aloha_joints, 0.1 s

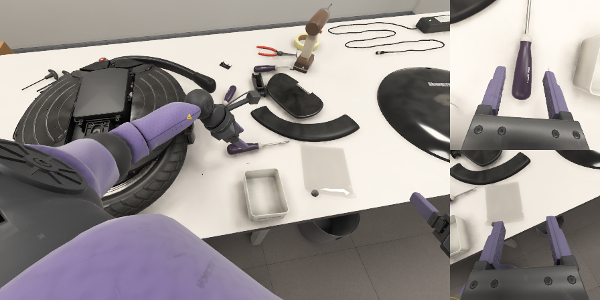R joints 1 37 -5 124 -140 53 0, 393 -166 216, 77 36 -53, 42 -91 0, 50. L joints 24 38 -25 72 -112 55 -46, 418 217 68, 41 -40 -82, -70 -71 0, 46. Torso joints 420. Camera 92 41 570, 45 32 -84, 58 -82 0
[0.420, 0.663, -0.441, 1.265, -1.959, 0.954, -0.807, 0.67, 0.014, 0.649, -0.085, 2.163, -2.444, 0.927, 0.002, 0.73, 0.420]

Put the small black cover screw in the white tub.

[0.369, 0.551, -0.243, 1.269, -2.095, 1.063, -0.871, 0.67, 0.014, 0.649, -0.085, 2.162, -2.444, 0.926, 0.001, 0.73, 0.420]
